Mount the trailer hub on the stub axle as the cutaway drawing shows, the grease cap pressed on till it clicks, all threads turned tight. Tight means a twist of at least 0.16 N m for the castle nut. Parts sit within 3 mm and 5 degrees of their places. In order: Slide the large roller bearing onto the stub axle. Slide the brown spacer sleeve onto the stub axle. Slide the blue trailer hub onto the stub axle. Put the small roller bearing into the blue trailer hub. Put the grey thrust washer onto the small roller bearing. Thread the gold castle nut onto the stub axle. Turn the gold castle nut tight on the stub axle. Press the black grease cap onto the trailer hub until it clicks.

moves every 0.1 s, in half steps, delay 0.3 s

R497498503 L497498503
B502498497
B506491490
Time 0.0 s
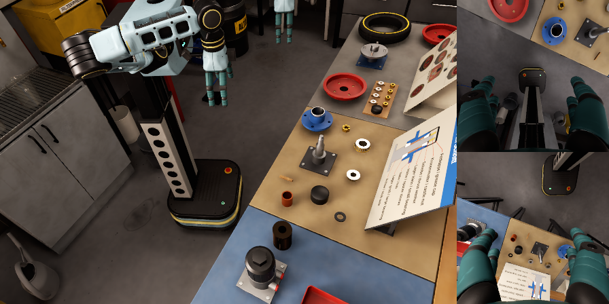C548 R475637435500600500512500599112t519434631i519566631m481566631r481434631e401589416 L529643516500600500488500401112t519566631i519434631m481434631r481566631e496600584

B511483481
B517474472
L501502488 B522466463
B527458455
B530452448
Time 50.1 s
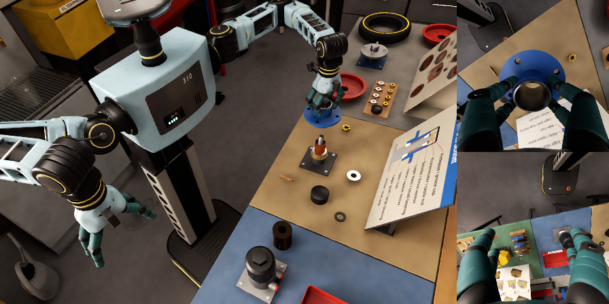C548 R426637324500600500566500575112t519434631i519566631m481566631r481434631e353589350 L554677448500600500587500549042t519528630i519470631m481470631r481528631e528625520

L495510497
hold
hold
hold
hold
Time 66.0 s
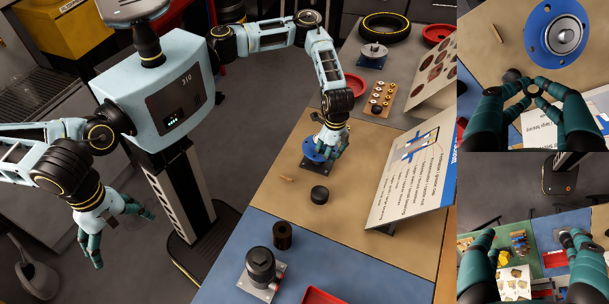C548 R425637324500600501566499575112t519434631i519566631m481566631r481434631e353590350 L555697418501600499581500559003t520509629i519490629m481491629r481511630e542629493

L494522548
L497520522
hold
hold
hold
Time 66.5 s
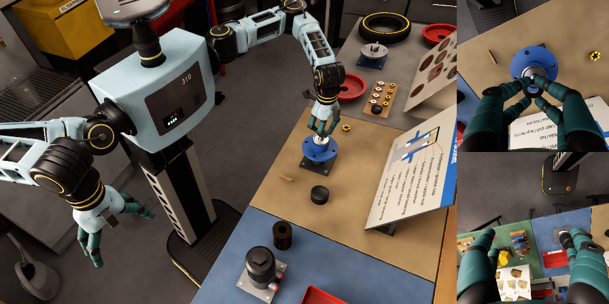C548 R425637324500600500566500575112t519434631i519566631m481566631r481434631e353590349 L553693437500600499578500563003t520509629i519490629m481491629r481511630e535628511

hold
L496512501
L498524502
L498532500e506498493
L498532502
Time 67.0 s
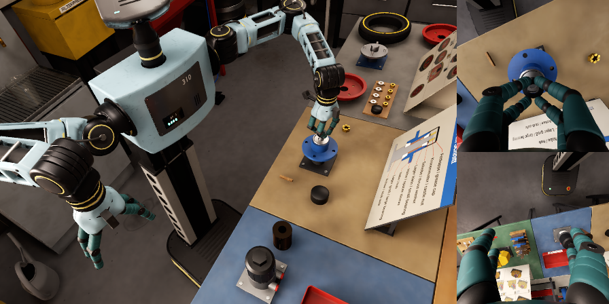C548 R425637324500600500566500575112t519434631i519566631m481566631r481434631e353590350 L553695438500600500578500563003t520509629i519490629m481491629r481511630e534628512

L498522502
hold
hold
hold
hold
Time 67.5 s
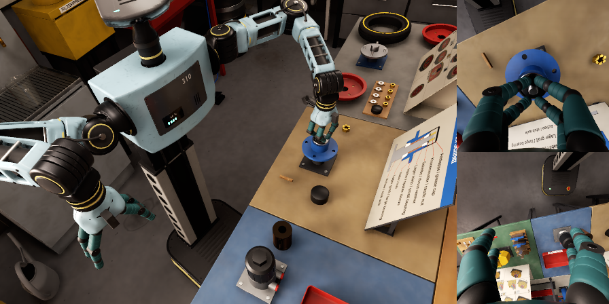C548 R425637324500600500566500575112t519434631i519566631m481566631r481434631e353589349 L552701438500600500578500563003t520509629i519490629m481491629r481511630e535628511

hold
L500498502500498500500t499496498i500509496m500509496r500490495
Lt499504501i500499500m500499500r500500499
L500494502t499509502i500492502m500491502r500507501
L498474500t499510502i500490502m500490502r500509501
L500450502500498500500
L505436507500496500500i500496501r500504501
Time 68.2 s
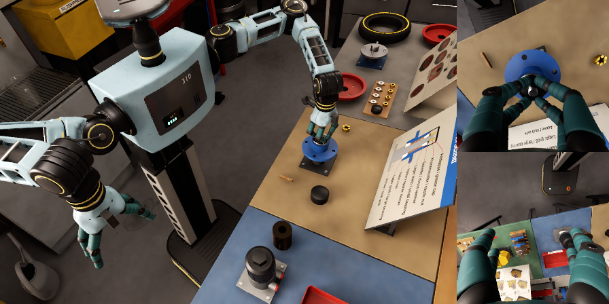C548 R425637324500600500566500575112t519434631i519566631m481566631r481434631e353589349 L552701438500600500577500563005t519511629i519490629m481490629r481511630e535628511

L514440519500494500500t500501500i500499500
L530474539500492500500
L549514558500490500500
L564548573500490500500
L572566583502490500500
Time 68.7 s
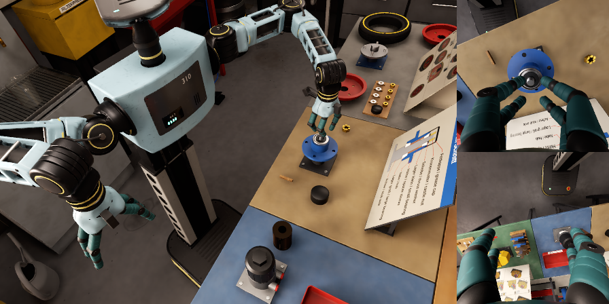C548 R425637324500600500566500575112t519434631i519566631m481566631r481434631e353589349 L554691440500600500576500565022t519519631i519481631m481481631r481519631e534627513

L576572586502492498500
L575576588500492498500
L575576588500490498500
L573578587500490498500
L572580583500490498500
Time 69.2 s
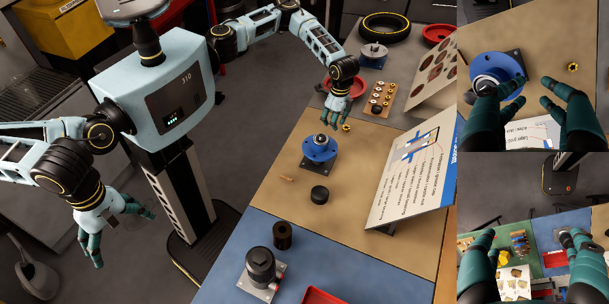C548 R425637324500600500566500575112t519434631i519566631m481566631r481434631e353589349 L568702455499600500571501570022t519520631i519481631m481481631r481519631e530628518

L567582578501492496500
L554574561501494496500
L536562542501496496500
L519540525
hold
